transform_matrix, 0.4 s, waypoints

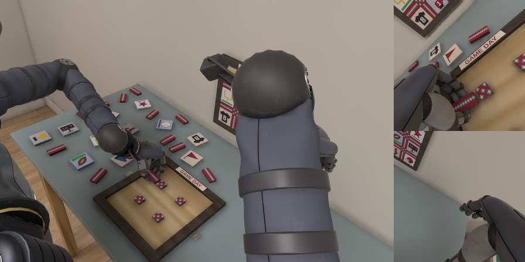R 436 -312 377, 0 0 -100, 100 0 0, 96, tips 15 -12 123, 21 106 124, 4 106 125, -13 107 122, -28 104 102. L 448 90 24, 2 4 -100, -100 -7 -3, 20, tips 15 -28 125, 24 -64 126, 6 -62 125, -10 -42 59, -22 -41 54. Camera 108 -479 721, 52 59 -62, 78 -62 7
right matrix: 0.000 1.000 0.000 0.436 1.000 0.000 0.000 -0.312 0.000 0.000 -1.000 0.377; gripper: 0.096; thumb: 0.015 -0.012 0.123; index: 0.021 0.106 0.124; middle: 0.004 0.106 0.125; ring: -0.013 0.107 0.122; little: -0.028 0.104 0.102
left matrix: 0.075 -0.997 0.024 0.448 -0.997 -0.074 0.039 0.090 -0.037 -0.027 -0.999 0.024; gripper: 0.020; thumb: 0.015 -0.028 0.125; index: 0.024 -0.064 0.126; middle: 0.006 -0.062 0.125; ring: -0.010 -0.042 0.059; little: -0.022 -0.041 0.054

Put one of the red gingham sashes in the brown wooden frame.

right matrix: 0.000 1.000 0.000 0.437 1.000 0.000 0.000 -0.312 0.000 0.000 -1.000 0.377
left matrix: 0.075 -0.997 0.030 0.448 -0.995 -0.077 -0.071 0.083 0.073 -0.025 -0.997 0.022; gripper: 0.005; thumb: 0.016 -0.036 0.123; index: 0.024 -0.061 0.125; middle: 0.007 -0.059 0.125; ring: -0.010 -0.041 0.060; little: -0.021 -0.041 0.054
